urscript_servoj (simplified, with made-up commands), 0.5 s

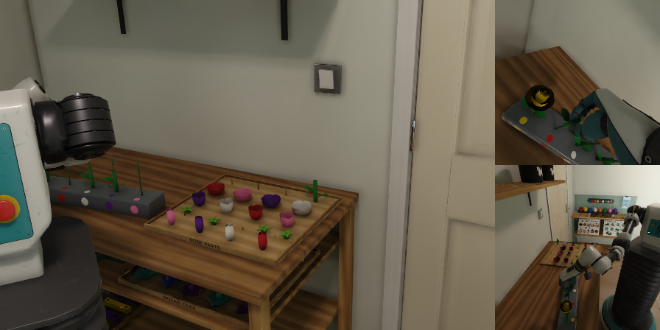R joints 63 -15 42 -36 -81 51, 698 -143 174, 0 0 -100, 75 -66 0, 3, tips 14 37 125, 23 55 126, 6 56 125, -10 41 61, -22 40 55. Torso joints 380. Base. Camera -948 -135 693, 87 -32 -37, -36 -93 -5
servoj([1.0914, -0.2667, 0.7400, -0.6365, -1.4181, 0.8921])
rq_move(246)
set_thumb([0.014, 0.037, 0.125])
set_index([0.023, 0.055, 0.126])
set_middle([0.006, 0.056, 0.125])
set_ring([-0.010, 0.041, 0.061])
set_little([-0.022, 0.040, 0.055])
set_torso([0.380])
set_base([0.000, 0.000, 0.0000])

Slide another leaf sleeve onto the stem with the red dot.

servoj([0.9776, -0.2424, 0.8354, -0.5327, -1.2818, 0.6567])
rq_move(255)
set_thumb([0.015, 0.042, 0.123])
set_index([0.023, 0.052, 0.125])
set_middle([0.007, 0.053, 0.125])
set_little([-0.021, 0.041, 0.055])
